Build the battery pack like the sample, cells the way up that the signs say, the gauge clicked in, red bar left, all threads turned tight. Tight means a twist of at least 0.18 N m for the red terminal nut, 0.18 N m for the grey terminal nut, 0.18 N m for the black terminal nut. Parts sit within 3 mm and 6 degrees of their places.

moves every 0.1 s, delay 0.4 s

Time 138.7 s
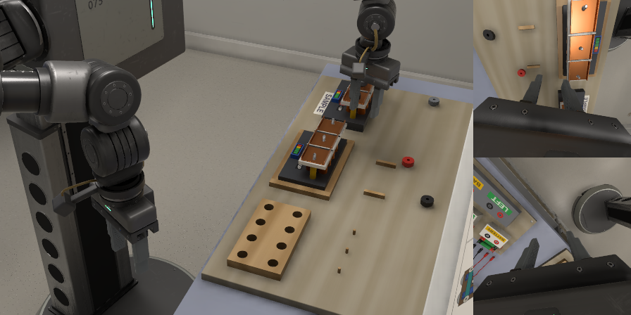C537 R457695442500600500436500577055e404607422 L568704555499600500420499561039e563612611

L535526454500481499500
L529523461500484499500e471537432
L520519473500489498500e472531449
L511515484499494498500
L506510495
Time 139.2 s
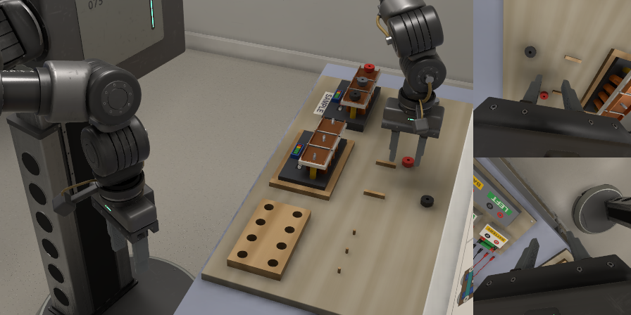C537 R458695442500600500436500577055e404607422 L586718530499600500404499529039e559626581

L503505499
hold
hold
hold
L502504504500497500500
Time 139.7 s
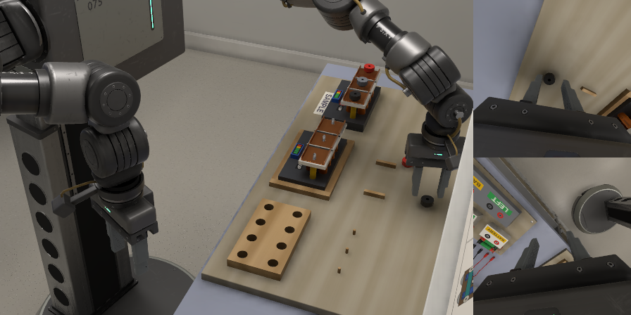C537 R457695442500600500436500577055e404607422 L594727518500600500401500513039e549640560

L504509508500495500500
L504514507
L502513503500499500480
L500510500
hold
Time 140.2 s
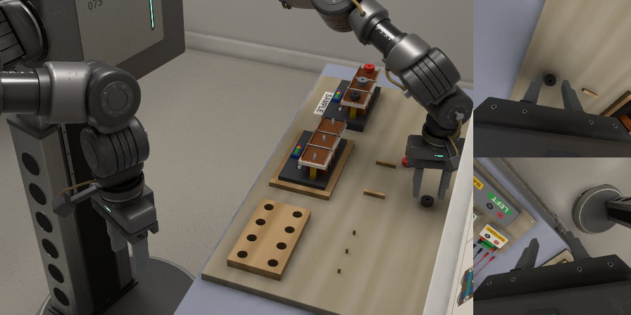C537 R457695442500600500436500577055e404607422 L595728518500600500401500512039e549641560

hold
hold
L500501500500500500492
hold
hold
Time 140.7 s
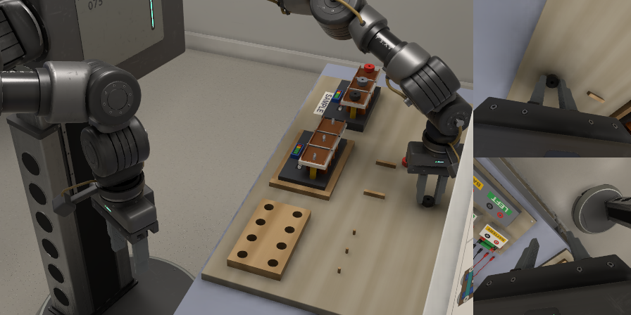C537 R457695442500600500436500577055e404607422 L596732520500600500400500509024e548645559

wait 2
L495491502500498500500
L487481504500496500500
L473474507500493500500
L459474510500491501500
L450473512500488501500
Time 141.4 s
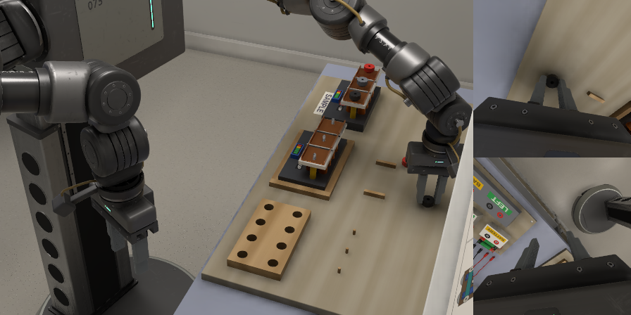C537 R457695442500600500436500577055e404607422 L596732520500600500400500509024e548645559

L443472514500486501500e515473540
L440473515500485500500e508467530
L437474516500485501500e503465522
L437475517501485501500e499469514
L437475516501484502500e496470508
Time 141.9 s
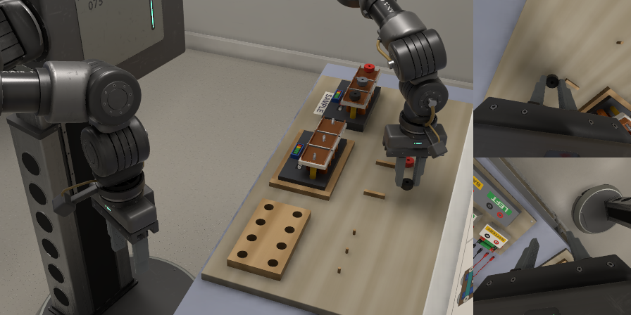C537 R457695442500600500436499577055e404607422 L582722524501600500400501496024e558632576

L443481515501486502500e496477504
L451488513500488502500e496486500
L466498510501491501500e499496499
L481506505
L493510502501498501500
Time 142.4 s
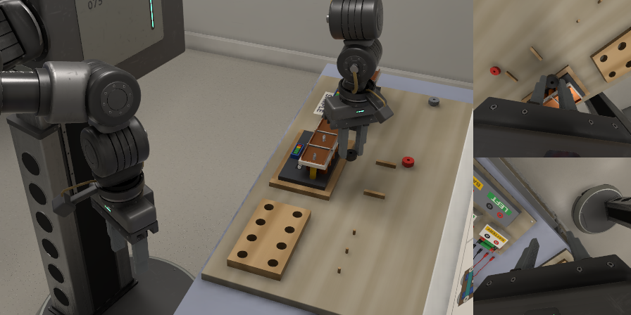C537 R457695442500600500436499577055e404607422 L553709531501600500404501472024e560617587

L498509500
L500506500
L500505500
hold
hold
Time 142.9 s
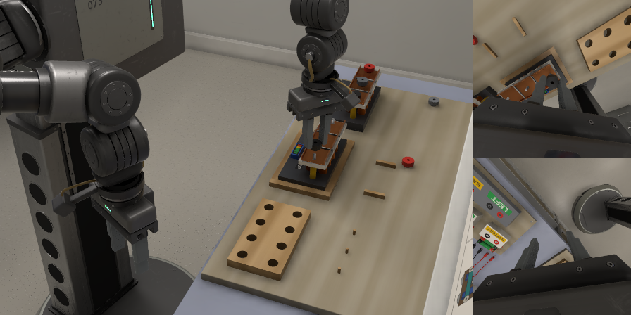C537 R457695442500600500436500577055e404607422 L538708535500600500408500460024e559615587

hold
L501502504
L501504507
hold
L500503503
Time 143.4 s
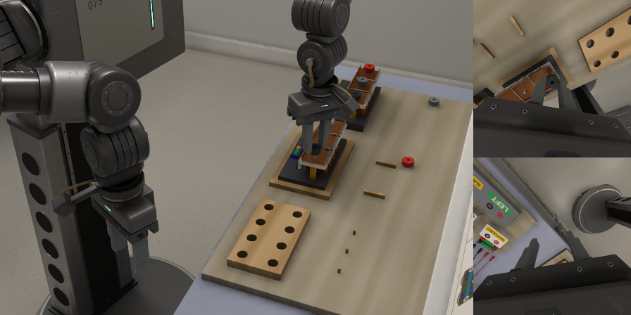C537 R457695442500600500436500577055e404607422 L538710535500600500408500460024e560616586

L500503500
L500506500
L500508500
L500509501500504500500
L500506500500525500500
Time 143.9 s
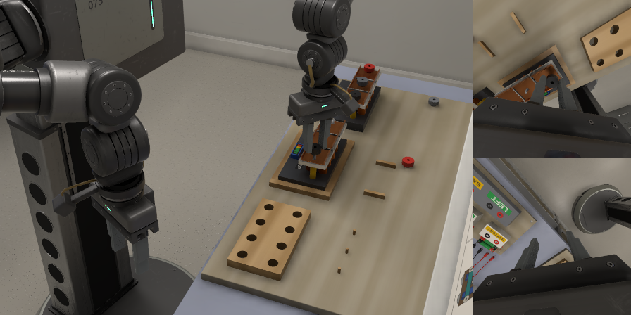C537 R457695442500600500436500577055e404607422 L539712537500600500408500460024e560617588

L500503501500548500500
L500503500500563500500e498493498
L500503500500566500500
L500503500500568500500
L500503500500567500500e497493496
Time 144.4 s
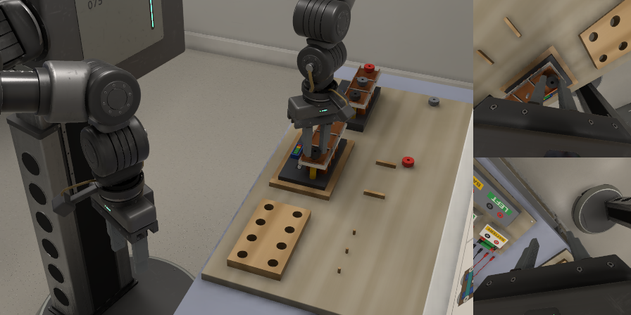C537 R457695442500600500436500577055e404607422 L539714537500600500402500478024e560619587

L500503500500568500504
L500503500500568500500
L500503500500568500500e497494496
L500503500500567500500
L500503500500568500500
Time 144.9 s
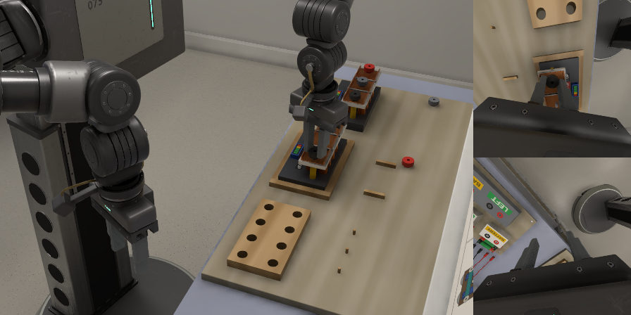C537 R457695442500600500436500577055e404607422 L539714537500600500436500577023e559616586

L500503500500567500500e496493495
L500503500500568500500
L500503500500567500500
L500503500500568500500
L500503500500568500500e500502499
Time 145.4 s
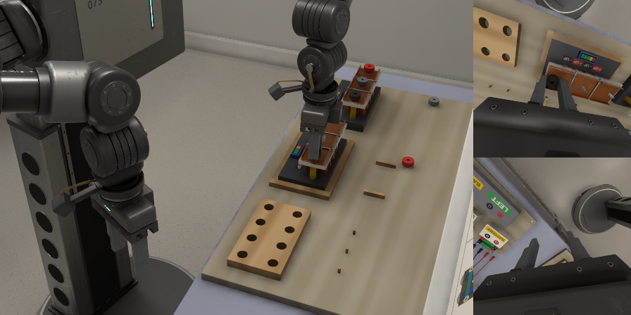C537 R457695442500600500436500577055e404607422 L539714537500600500541500591023e558612585

L500503500500567500500
L500503500500567500500
L500503500500568500500e501502500
L500503500500568500500
L500503500500567500500
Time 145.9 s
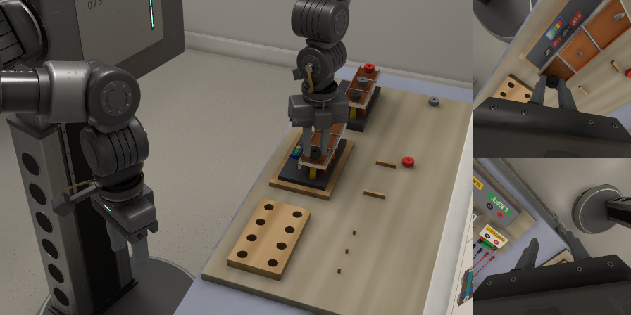C537 R457695442500600500436500577055e404607422 L539714536500600500600500503023e557609583

L500503501500568500500
L500503501500567500500
L500503501501563500500
L500503500501543500500
L500503500500520500500
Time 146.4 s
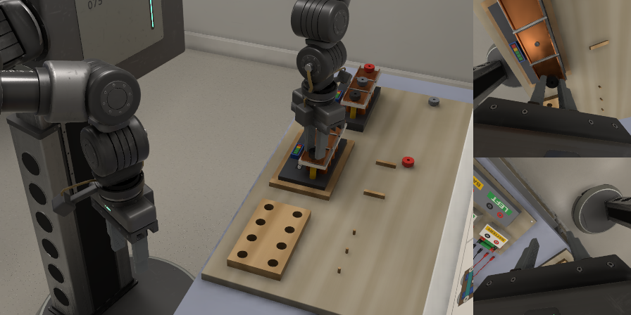C537 R457695442500600500436500577055e404607422 L539714537500600500546500411023e556609583

hold
hold
L500503500500500500510
L500503500500500500508
hold
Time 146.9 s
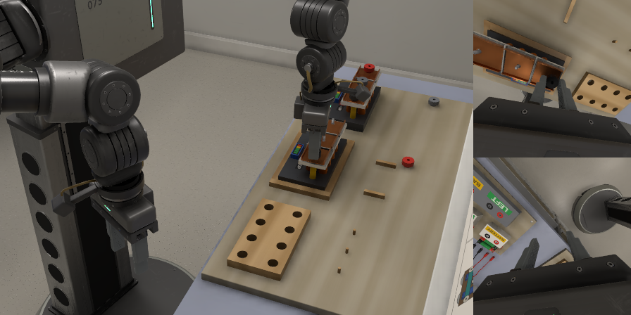C537 R457695442500600500436500577055e404607422 L539714537500600500477500403023e555607582

hold
L500500500500496500500
L500497500500477500500
L499496500500455500500
L500497500500441500500e503504504
L500499500500437500500
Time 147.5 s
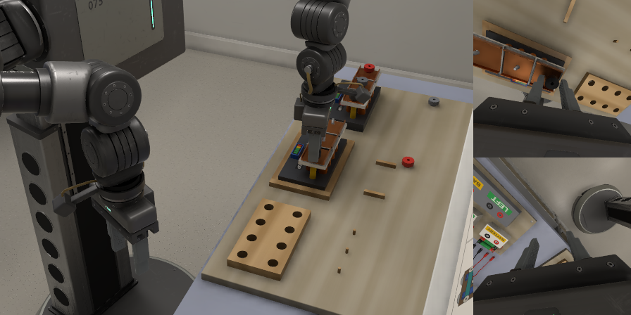C537 R458695442500600500436499577055e404607422 L539715537500600500477500403031e555607582

L501500500500437500500
L500500500500437500500e503508502
L500500500500437500500
L500500500500436500500
L500500500500437500500e503507503
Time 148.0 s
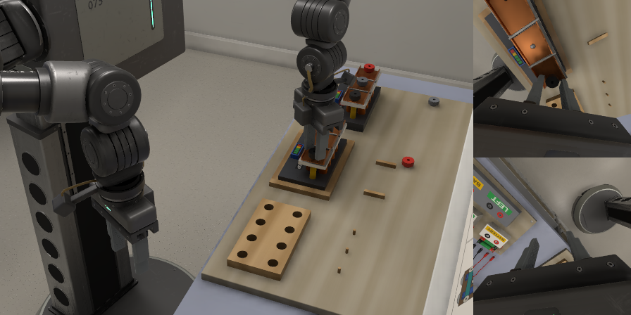C537 R457695442500600500436500577055e404607422 L538714536500600500555500416031e556609583

L501500501500437499500
L500500500500437499500
L500500500500436500500e503508503
L500500500500437500500
L500500501500437500500
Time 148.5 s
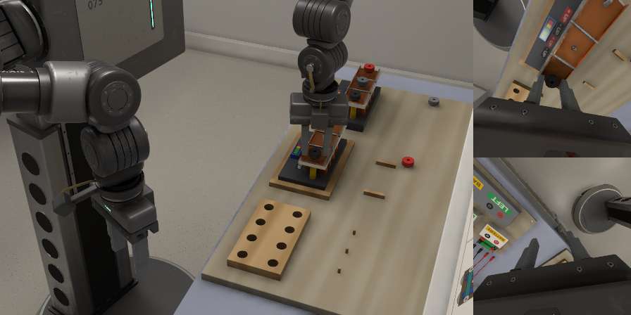C537 R457695442500600500436500577055e404607422 L539714536500600500600500506031e558613585

L500500501500437500500e502506502
L500500501500437500500
L500500500500436500500
L499500500500437500500
L500500500501437500500e501505500
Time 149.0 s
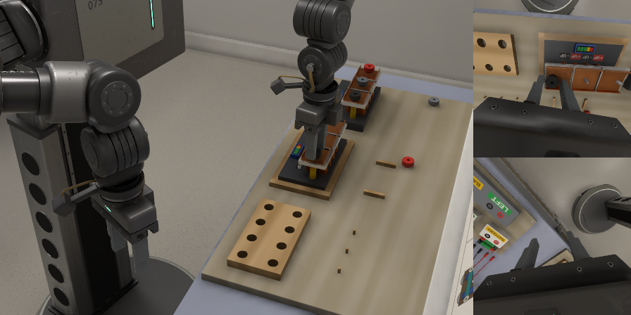C537 R457695442500600500436499577055e404607422 L539714537500600500544500590031e560617587

L500500500500437500500
L500500500500437500500e500502500
L499500501500437500500e499497499
L500500501500437500500e498495498
L499500500500437500500
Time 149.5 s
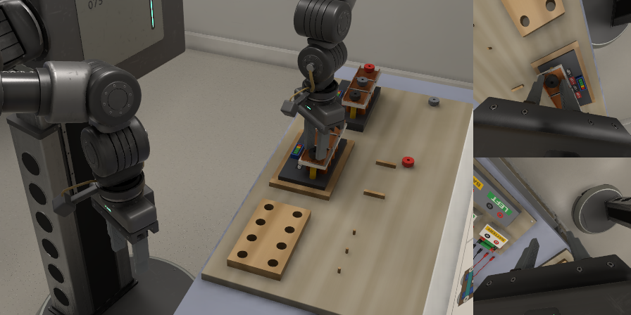C537 R457695442500600500436499577055e404607422 L539714537500600500442500582031e561620588

L500500500500437500500
L500500500500440500487
L500500500500460500500
Le499499498
hold
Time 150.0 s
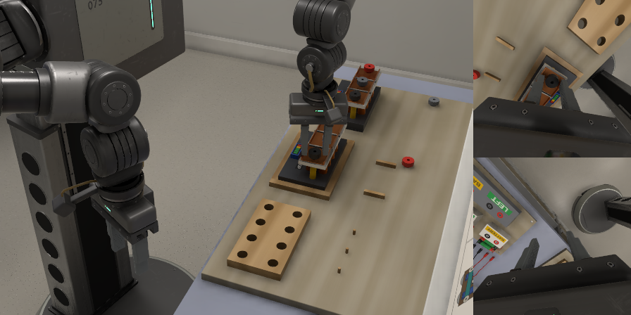C537 R457695442500600500436500577055e404607422 L538714537500600500400500490031e561620588

L500500500500504500500
L500500500500524500493
L500500500500546500504
L500500500500559500500e498493498
L500500500500562500500
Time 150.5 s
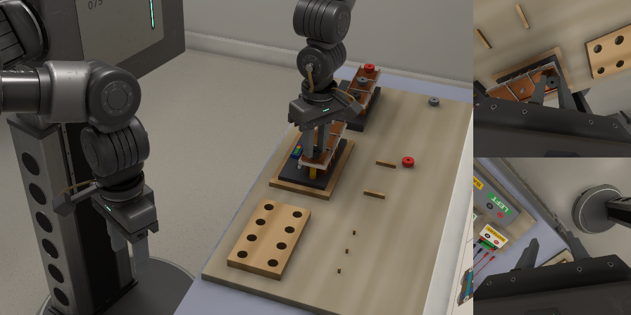C537 R457695442500600500436500577055e404607422 L539714537500600500415500447023e561621588

L500500500500563500500
L500500500500564500500e498491499
L500500500500564500500
L500500500500564500500
L500500500500563500500
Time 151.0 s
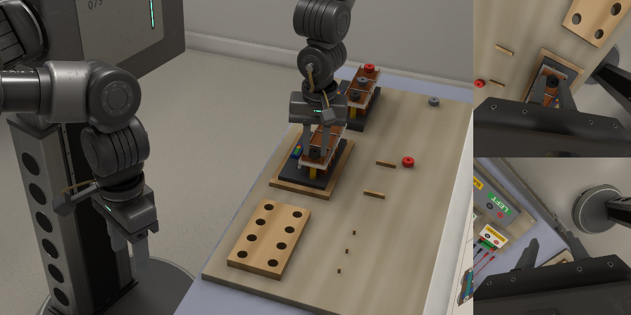C537 R457695442500600500436500577055e404607422 L539714537500600500403500525023e561619587

L500500500500563500500e497492497
L500500500500563500500
L500500500500564500500
L500500500500563500500
L500500500500563500500e496491496
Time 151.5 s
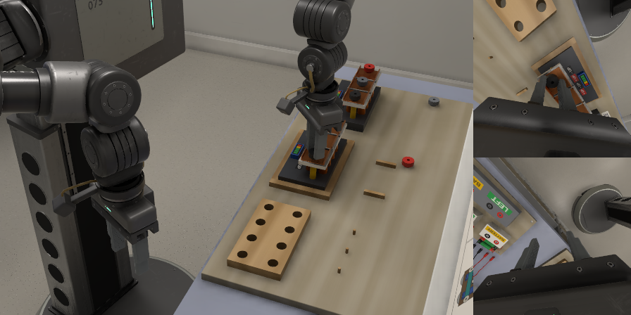C537 R457695442500600500436499577055e404607422 L539714537500600500474500597023e560616587

L500500500500563500500
L500500500500563500500
L500500500500563500500
L500500500500563500500e496491496
L500500501500564500500
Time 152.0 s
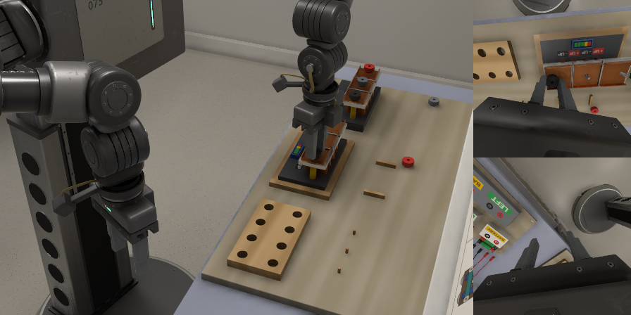C537 R457695442500600500436500577055e404607422 L539714536500600500572500570023e558613585

L500500501500564500500e498496498
L500500501500564500500e501502501
L500500501500563500500
L500500501500563500500
L500500501500564500500e499499499
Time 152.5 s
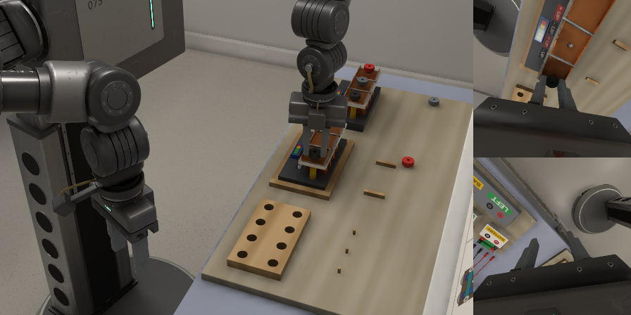C537 R457695442500600500436500577055e404607422 L539714536500600500596500472023e556609583

L500500501500563500500e501502501
L500500501500559500500
L500500500500540500500
hold
hold
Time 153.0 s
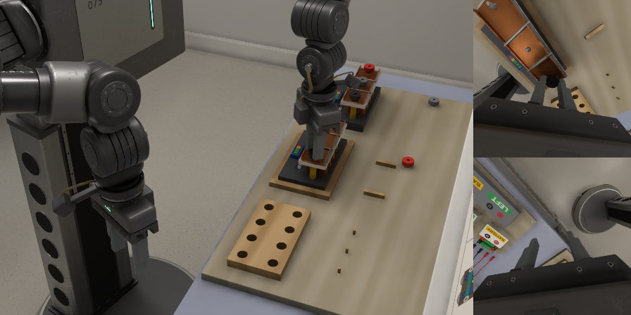C537 R457695442500600500436500577055e404607422 L538714537500600500522500403023e556609583

hold
L500500500500500500510
L500500500500500500508
hold
hold
L500500500500496500500
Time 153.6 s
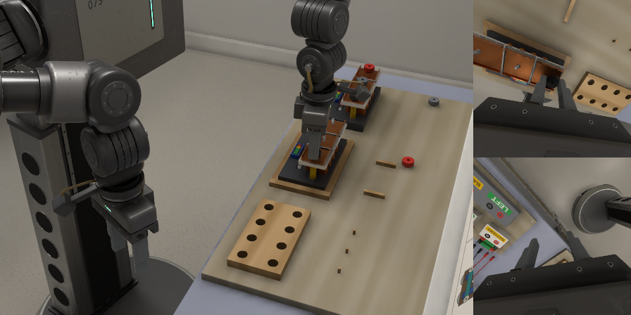C537 R457695442500600500436500577055e404607422 L538714537500600500477500403023e556609583

L500500500500477500500
L500500500500455500500
L500500500500440500500
L500500500500437500500
L500500501500437500500e502506502
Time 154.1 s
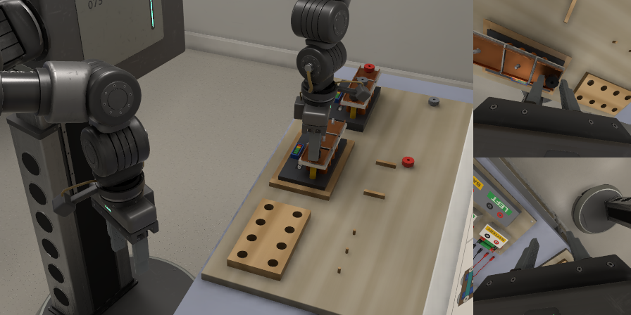C537 R457695442500600500436500577055e404607422 L538714537500600500481500402031e556609583

L500499500500437500500
L500500500500437500500
L501500500500437500500
L501500501500436500500e502507502
L501500500500437500500
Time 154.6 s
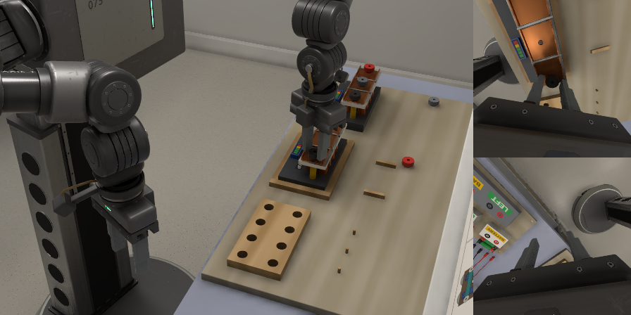C537 R457695442500600500436499577055e404607422 L539714537500600500571500430031e558612585

L500500501500437500500
L500500500500437500500
L500500500500437500500e502505502
L500500500500437500500
L500500501501437500500
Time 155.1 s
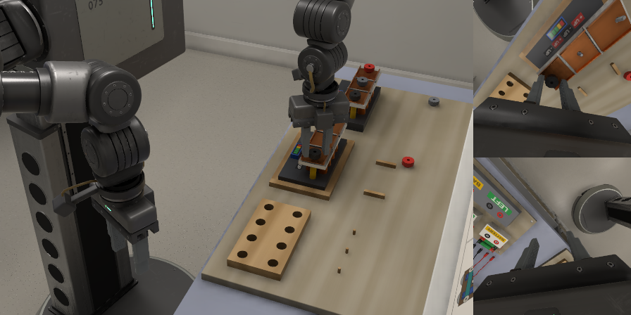C537 R457695442500600500436500577055e404607422 L539714537500600500596500527031e559616586

L499500501501436500500
L500500500500437500500e501505501
L500500500500436500500
L500500500500437500500e498494498
L499500501500436500500
